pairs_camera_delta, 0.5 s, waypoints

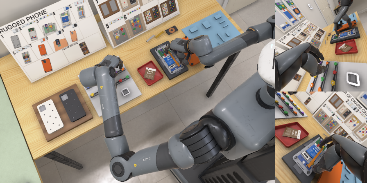R 183 -175 1252, 3 38 92, -71 -65 29, 49, tips 17 2 123, 28 91 125, 6 44 75, -13 40 66. L -94 -97 1170, 15 24 96, -37 91 -17, 21, tips 17 -28 123, 25 -66 125, 6 -65 125, -14 -66 121. Base. Camera 1147, -3 -38 -93

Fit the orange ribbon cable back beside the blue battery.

R: position x=+2 y=+2 z=-2 rotation rx=+1.6 ry=+8.4 rz=+20.9 thumb thumb_x=+0 thumb_y=+0 thumb_z=+0 index index_x=+0 index_y=-1 index_z=+1 middle middle_x=+0 middle_y=+0 middle_z=+0 ring ring_x=+0 ring_y=+0 ring_z=-1 | L: position x=+0 y=+0 z=+0 grip=+1 thumb thumb_x=+0 thumb_y=+0 thumb_z=+0 index index_x=+0 index_y=+0 index_z=+0 middle middle_x=+0 middle_y=+0 middle_z=+0 ring ring_x=+0 ring_y=+0 ring_z=+0 | base forward=+0 left=+0 turn_left=+0.0
